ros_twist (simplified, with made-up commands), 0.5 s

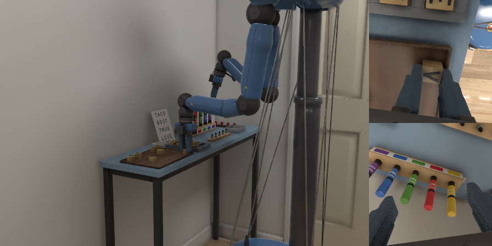R 372 -357 224, 29 -14 -95, -13 97 -19, 94. L 418 78 30, 0 0 -100, -93 36 0, 25. Base. Camera -67 2035 531, 24 -95 -18, -97 -24 0

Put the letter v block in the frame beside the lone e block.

right_twist: {linear: {x: 0.000, y: 0.000, z: 0.000}, angular: {x: 0.00, y: 0.00, z: 0.00}}
right_gripper: {position: 0.094}
left_twist: {linear: {x: 0.000, y: -0.001, z: 0.051}, angular: {x: 0.00, y: 0.00, z: -0.04}}
left_gripper: {position: 0.000}
cmd_vel: {linear: {x: 0.000, y: 0.000}, angular: {z: 0.000}}
